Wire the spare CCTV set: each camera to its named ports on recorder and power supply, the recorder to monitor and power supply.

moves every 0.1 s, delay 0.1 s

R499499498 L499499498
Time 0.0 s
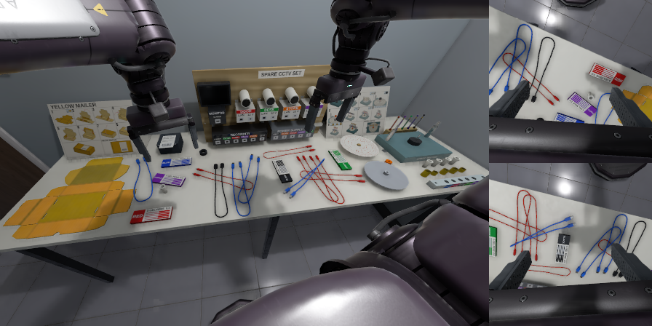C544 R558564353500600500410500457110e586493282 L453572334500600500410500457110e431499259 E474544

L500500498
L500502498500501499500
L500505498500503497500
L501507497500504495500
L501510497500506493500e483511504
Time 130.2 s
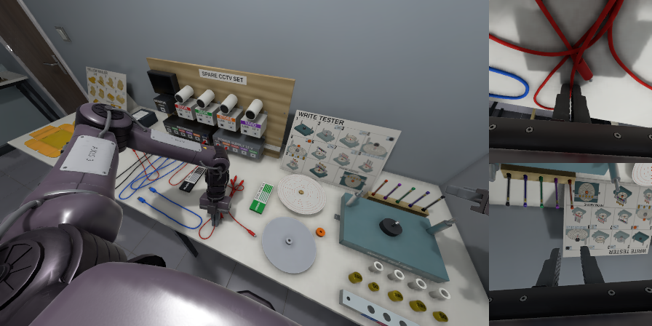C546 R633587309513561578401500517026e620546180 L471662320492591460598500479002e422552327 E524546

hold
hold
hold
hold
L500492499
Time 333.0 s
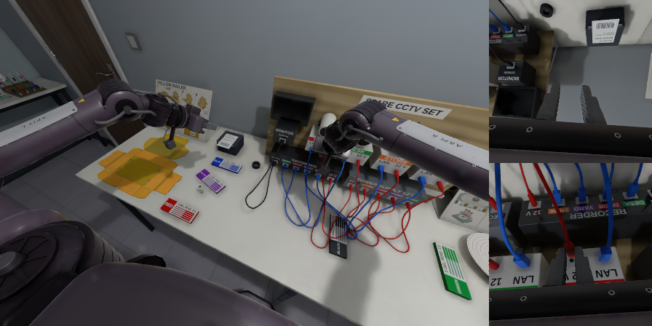C546 R579613368524581553410500543011e600546268 L471587382550562561423500563028e382551288 E524546

R503499506
R504499506
R504498507
R505497508502500499500
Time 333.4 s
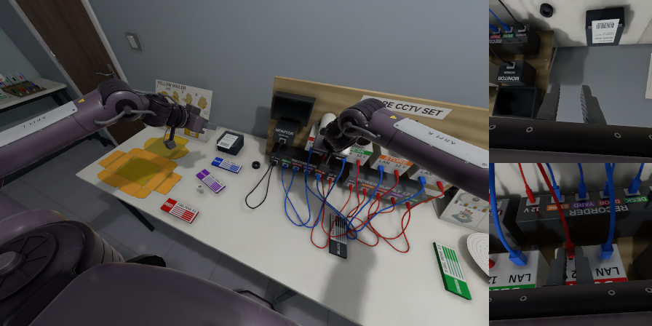C546 R580613371524582552409500542011e599546270 L471587382550562561423500563028e382551288 E524546

R505497509503500499500
R506497510504501499500
R506496511
R506497510504500499500
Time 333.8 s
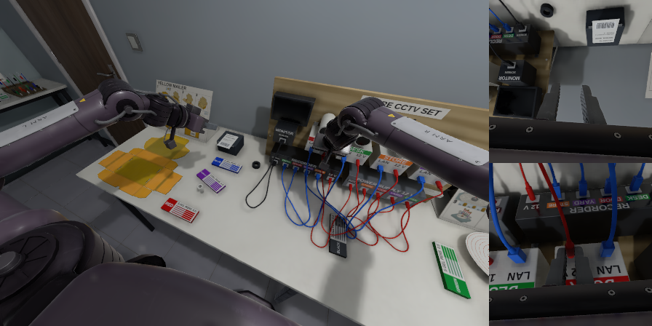C546 R581613373525581553410500543011e598546271 L471587382550562561423500563028e383551289 E524546

hold
hold
R505497509503501499500
hold
R505497508
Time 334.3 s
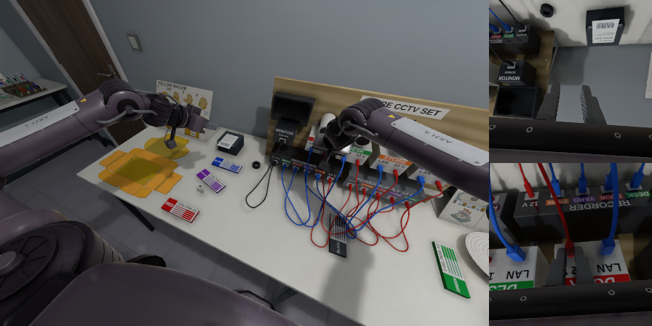C546 R582613374525581553409500542011e598547272 L471587383550562561423500563028e383551290 E524546

R503498503501500500500
R501499499500500500514
R500499498
hold
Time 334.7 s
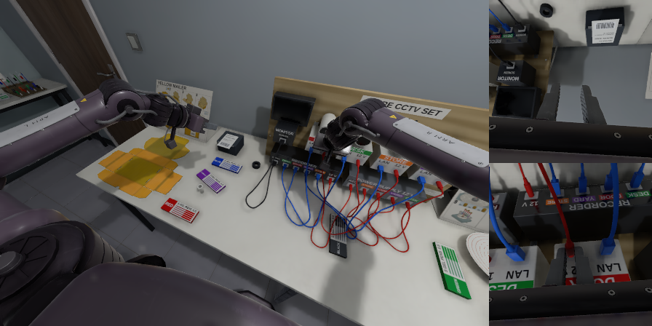C546 R581613373525581553409500542011e598546270 L471587383550562561423500563028e382551289 E524546

hold
hold
hold
hold
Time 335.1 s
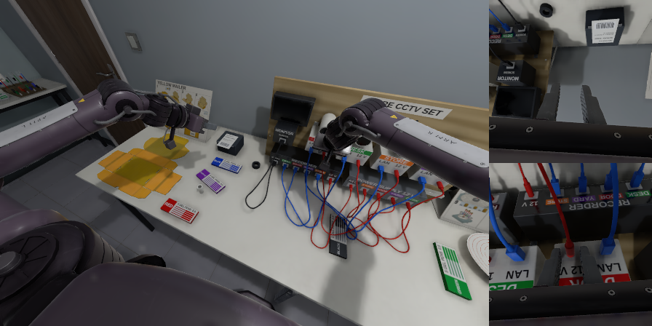C546 R581612372525581553409500542025e598546270 L471587382550562561423500563028e382551288 E524546

R500493495e499494500
R501486490
R504483481501499500500
R507484474502499500500
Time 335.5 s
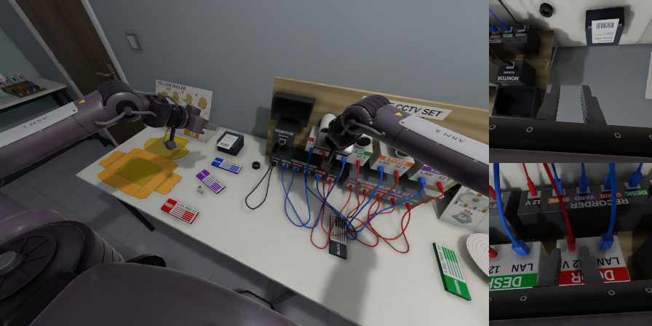C546 R582608368525581554409500542025e602544266 L471587382550562561423500563028e382551287 E524546

R514486466502499499500
R520488460503498499500
R526489460504497498500e532497458
R530488462504496498500e529497455
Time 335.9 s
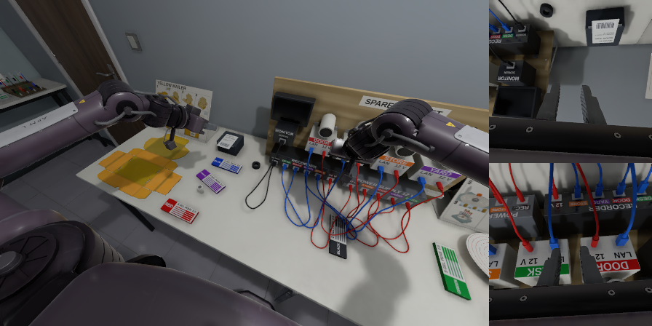C546 R590603353525577559408500539025e615542251 L471587382550562561423500563028e382551288 E524546

R532487464504496499500e526500452
R533487465504495499500
R533488465504495498500
R534488466505495498500
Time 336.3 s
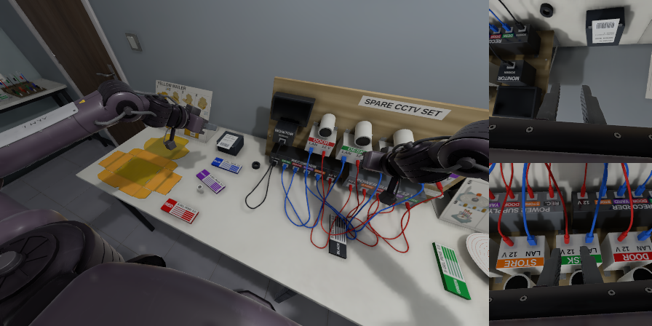C546 R602598339522573564405500533025e624543233 L470587382550562561423500563028e382551288 E524546

R534488466505494499500
R534488465505494499500
R534488466505495499500
R533488467505495499500
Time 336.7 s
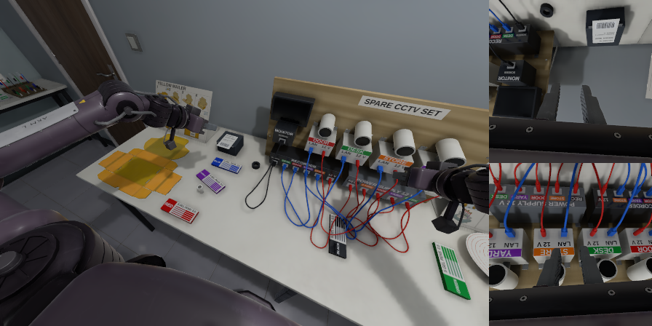C546 R618592322517567572403500524025e627549200 L470587382550562561423500563028e382551288 E524546

R531489469505495499500
R527491472504496499500
R520493479503497499500
R513495487
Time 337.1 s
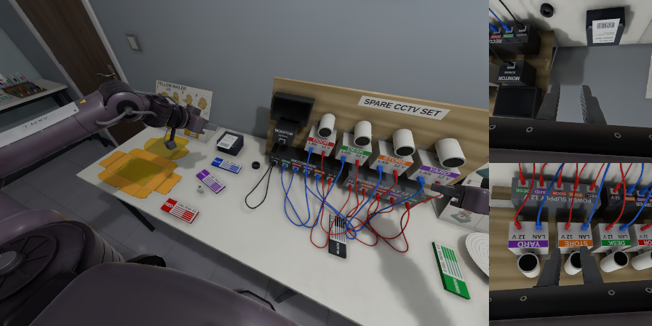C546 R629588312514562577402500518025e623551185 L471587382550562561423500563028e382551289 E524546

R506497494500499500500
hold
hold
hold
